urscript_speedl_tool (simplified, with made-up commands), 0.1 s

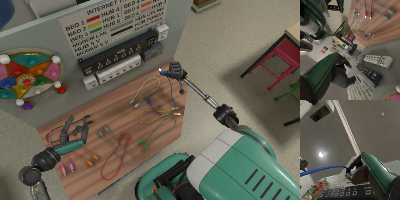R 146 805 489, -89 -37 -26, 42 -88 -21, 0, tips 15 36 124, 16 57 126, 7 45 63, -11 43 56, -22 42 51. L -199 703 207, 5 2 100, -89 -45 6, 17, tips 15 -24 124, 15 -69 125, 6 -44 75, -10 -40 66, -21 -39 59. Base. Camera 1099, 9 92 39, 100 -9 0

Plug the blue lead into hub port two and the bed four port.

right: speedl(in_tool([-0.074, 0.181, 0.090, 0.00, 0.00, 0.00]), a=5)
right: rq_move(255)
right: set_thumb([0.000, 0.000, 0.000])
right: set_index([0.000, 0.000, 0.000])
right: set_middle([0.000, 0.000, 0.000])
right: set_ring([0.000, 0.000, 0.000])
right: set_little([0.000, 0.000, 0.000])
left: speedl(in_tool([0.000, 0.000, 0.000, 0.00, 0.00, 0.00]), a=5)
left: rq_move(210)
left: set_thumb([0.000, 0.000, 0.000])
left: set_index([0.000, 0.000, 0.000])
left: set_middle([0.000, 0.000, 0.000])
left: set_ring([0.000, 0.000, 0.000])
left: set_little([0.000, 0.000, 0.000])
set_base([0.000, 0.000, 0.00])
